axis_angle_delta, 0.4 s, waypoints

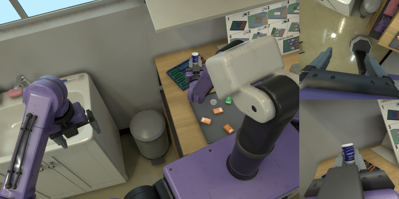R 656 -223 928, 89 -45 -3, -45 -89 0, 31. L 340 341 1205, 0 0 -100, 0 -100 0, 94. Base. Camera -71 197 1827, 56 -12 -82, -39 -91 -14

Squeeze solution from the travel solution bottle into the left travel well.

right position: 0.0 -0.1 0.0; rotation: 0.99 -0.12 -0.09 0.4; gripper: 0.1
left position: 0.1 0.0 0.0; rotation: 0.13 0.33 0.94 0.5
base: 0.0 0.0 0.0
